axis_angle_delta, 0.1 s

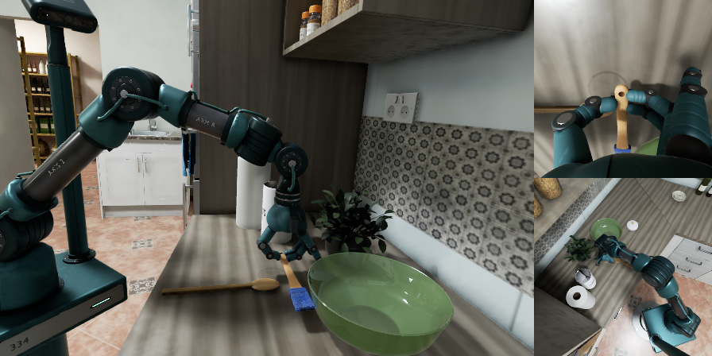R 570 361 39, 0 0 -100, 70 71 0, 10, tips 0 -17 128, 35 85 142, 12 12 130, -12 12 130, -35 87 141. Camera 890 -224 406, -53 81 -24, 83 55 5

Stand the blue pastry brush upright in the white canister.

position: 0.0 0.0 0.0; gripper: 0.0; thumb: 0.0 1.1 -0.7; index: 0.0 0.3 -0.2; middle: 0.0 -1.0 -0.5; ring: 0.0 -1.0 -0.5; little: 0.0 -0.2 0.1
